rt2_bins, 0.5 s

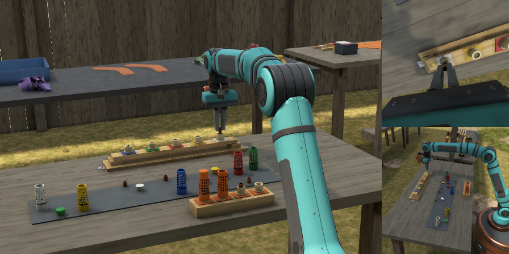R 903 -10 89, 0 0 -100, 0 100 0, 11. Camera -786 497 634, 93 -22 -30, -24 -97 -3

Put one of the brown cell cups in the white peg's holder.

0 128 128 122 128 128 128 236
